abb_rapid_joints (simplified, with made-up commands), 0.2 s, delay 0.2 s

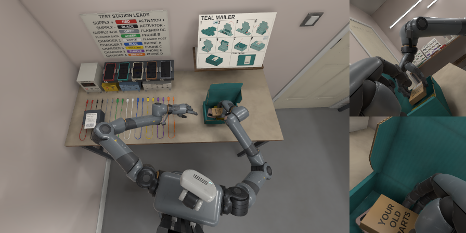R joints 39 43 -26 112 49 -79 37, 618 -118 911, -2 20 -98, 96 28 4, 53, tips 17 8 124, 26 77 125, 6 77 125, -15 77 121. L joints 103 85 -125 121 43 32 41, 524 78 950, 19 -61 -77, -22 74 -64, 49, tips 17 -2 124, 28 -90 125, 6 -44 75, -13 -40 66. Torso joints 534. Base. Camera 67 38 1940, 39 13 -91, 23 -97 -3
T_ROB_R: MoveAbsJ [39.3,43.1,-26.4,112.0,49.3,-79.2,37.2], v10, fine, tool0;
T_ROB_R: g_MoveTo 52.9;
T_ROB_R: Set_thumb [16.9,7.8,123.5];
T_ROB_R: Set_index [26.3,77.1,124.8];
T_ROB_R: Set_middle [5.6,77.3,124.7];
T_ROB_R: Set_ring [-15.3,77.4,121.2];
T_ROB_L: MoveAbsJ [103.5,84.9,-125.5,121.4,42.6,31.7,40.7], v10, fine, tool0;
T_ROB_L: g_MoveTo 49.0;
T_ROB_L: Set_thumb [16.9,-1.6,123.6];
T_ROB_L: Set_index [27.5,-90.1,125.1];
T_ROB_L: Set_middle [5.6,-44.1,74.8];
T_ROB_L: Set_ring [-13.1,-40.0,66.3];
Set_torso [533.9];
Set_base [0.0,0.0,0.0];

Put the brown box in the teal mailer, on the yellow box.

T_ROB_R: MoveAbsJ [35.7,42.2,-28.3,110.4,45.9,-74.4,36.0], v80, fine, tool0;
T_ROB_R: g_MoveTo 38.1;
T_ROB_R: Set_thumb [17.0,22.3,122.8];
T_ROB_R: Set_index [25.3,69.5,123.8];
T_ROB_R: Set_middle [5.6,73.1,124.0];
T_ROB_R: Set_ring [-15.3,75.8,121.0];
T_ROB_L: g_MoveTo 49.2;
T_ROB_L: Set_thumb [17.0,-1.7,123.7];
T_ROB_L: Set_index [27.7,-90.2,125.1];
T_ROB_L: Set_middle [5.6,-44.2,74.6];
T_ROB_L: Set_ring [-13.3,-40.0,65.9];
Set_base [0.1,0.0,0.0];
